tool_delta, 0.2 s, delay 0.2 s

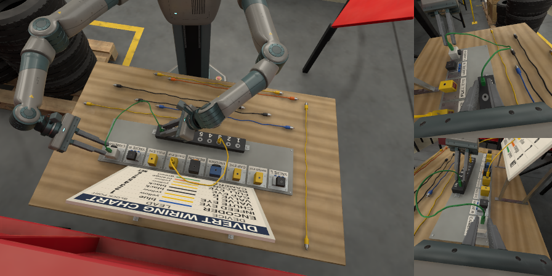R -377 827 316, 70 70 -12, -18 0 -98, 24. L -150 844 402, -70 70 12, 17 1 99, 24. Base. Camera 1773, 2 92 40, 100 -2 0

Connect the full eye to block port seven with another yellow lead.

R496498428501486499500 L496501410500486500500 B500500500
